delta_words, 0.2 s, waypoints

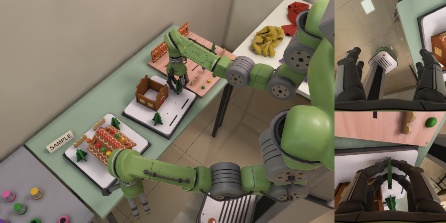R 56 1063 862, 10 97 -24, 85 -21 -48, 0, tips 18 -9 146, 18 8 146, -18 8 146, -18 -8 147. L -112 964 315, 0 100 0, -43 0 90, 126, tips 18 74 147, 18 -74 147, -18 -74 147, -18 74 147. Base. Camera 1100, 0 83 56, 100 0 0

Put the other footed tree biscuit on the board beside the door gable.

R right 1 down 1 away 3 tipaway 1 cw 1 tipleft 2t500512494i500482491m500480489r500520489 L right 0 B500500500
